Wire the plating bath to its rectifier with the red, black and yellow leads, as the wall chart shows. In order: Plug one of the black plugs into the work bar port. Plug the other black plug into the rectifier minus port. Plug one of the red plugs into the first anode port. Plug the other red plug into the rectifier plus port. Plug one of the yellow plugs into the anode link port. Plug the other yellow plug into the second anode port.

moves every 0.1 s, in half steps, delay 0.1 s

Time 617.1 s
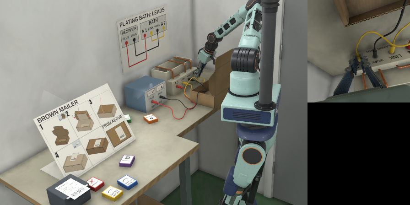C526 R552732816466589530434500425012e621617741

hold
R501502499500500500522
hold
R500500500
hold
R500496500500502500500
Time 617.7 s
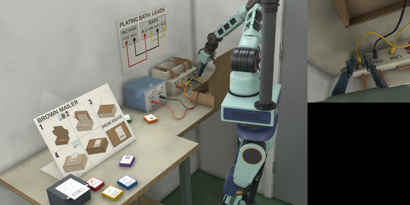C526 R552733816466589530434500425035e621617741

R504484496
R510470493500506500500
R515462489501516501500
R512460487503526503500
R511460483504532504500
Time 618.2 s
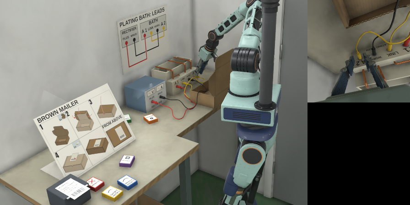C526 R555726814468589533428500431035e618606736

R511464480504536504500
R510472474504536504500
R506480470503536503497
R505486472503536503500
R502488477504534501500
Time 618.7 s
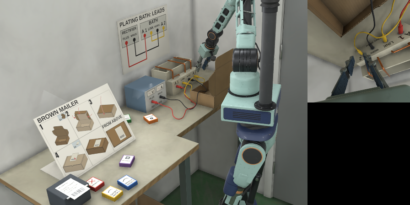C526 R558719808479586546409499459032e592588724

R503492479504534501500
R503492476504534501500
R505494474506536500500
R505496472504536498500
R503498470504536498500
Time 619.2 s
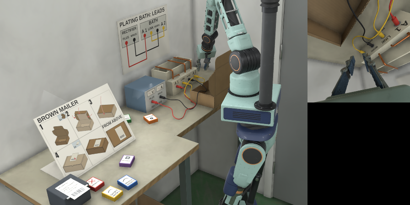C526 R559716801494584555400499490032e562585712

R504498469504538498500
R503500467504538498500
R503502470504538498500
R505504474506538497500
R506506476504536496497
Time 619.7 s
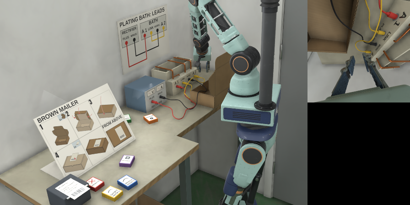C526 R560715793514581557403499525032e539591698

R505508477504536496500
R506510479506536497500
R506518481506534497500
R509524487503532497500
R508526497503526497500
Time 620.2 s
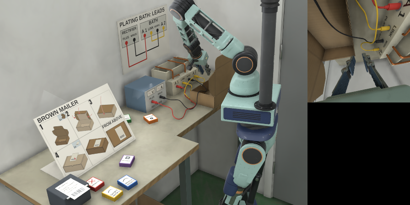C526 R562718787534578553417500555029e522604689

R507522501501518499500
R506512503501510499500
R503504503
R501502501
hold
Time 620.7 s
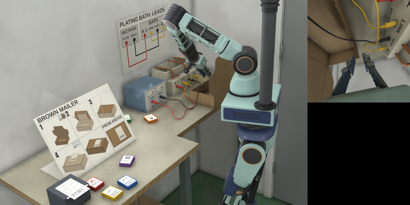C526 R563722788542576549424500565029e518609690

hold
hold
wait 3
R509514505
R515530511500500500497
R516538512
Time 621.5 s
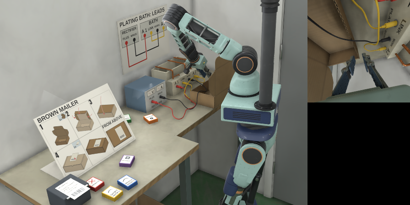C526 R565724788542576549424500565029e517611693

R513538509500500500497
R507536507
R503532503
R501518501
hold
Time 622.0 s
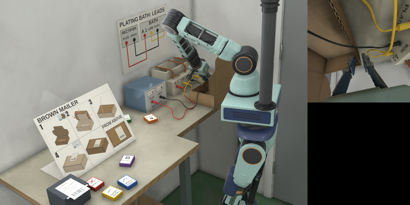C526 R567733790542576549424500565024e516618698

hold
R500500500499500501476
hold
hold
hold
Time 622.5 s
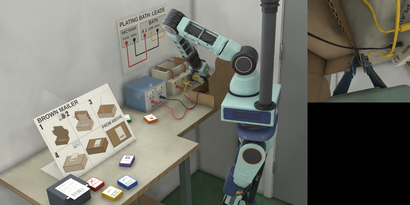C526 R567734790541577549424500565005e516617699

hold
hold
R499498501
R493498507
R488498513500502500500
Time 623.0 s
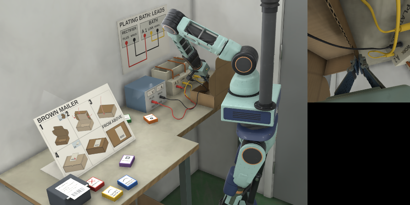C526 R567733791541577549424500565002e516617699

R481498521500506500500
R478500526500508500500
R477500528500506500500
R480500525500506500500
R485500519
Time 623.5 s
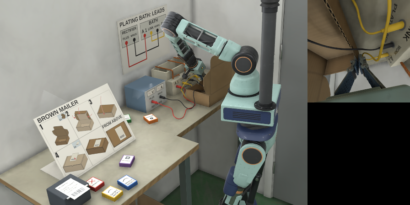C526 R562733797544577546427500569002e515622700

R489500515500502500500
R493500507
hold
hold
hold
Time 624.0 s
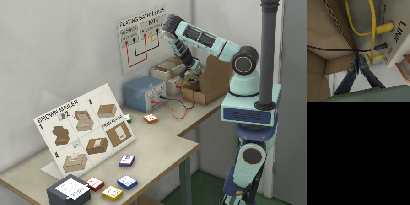C526 R560733799545577546428500570002e515623701

R500500500500502500510
hold
hold
hold
R500492497
R497476489
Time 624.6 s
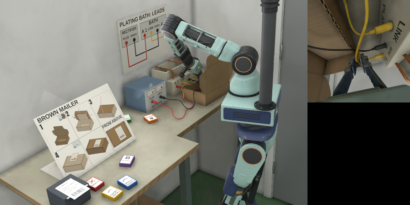C526 R560733799545577545429500570016e515623701

R489456482500500500503
R482436475
R478430468500498500515
R474432463500496500500
R474436457501492499527
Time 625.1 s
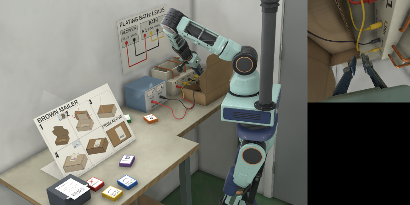C526 R556719793544577546428500569030e516611689

R473438453501486499500
R471440449500482500536
R471440449499482499500
R471440449500482497529
R470442450501484499500
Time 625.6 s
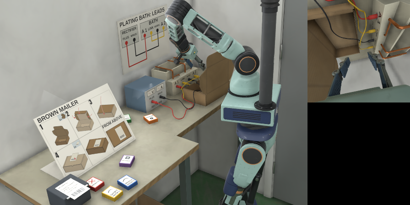C526 R548702780537577552418500558075e523597669

R476452456500488500521
R483466468499492499500
R488480483
R494490495
hold
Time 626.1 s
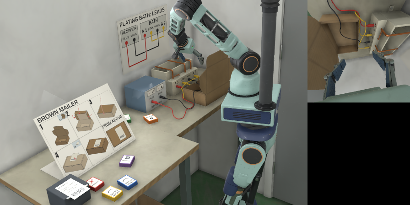C526 R542692771532577555414500550100e529591659

hold
hold
hold
hold
hold
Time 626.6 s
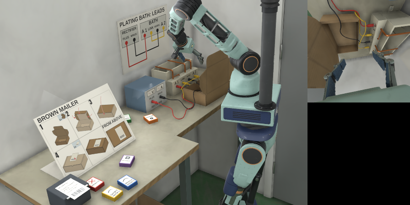C526 R542692771532577555414500551100e529591659

hold
hold
hold
hold
hold
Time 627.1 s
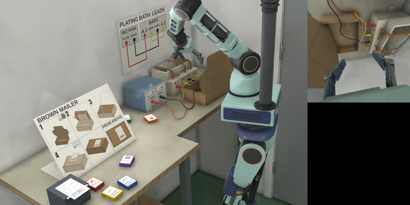C526 R542692771532577555414500551100e529591659

done
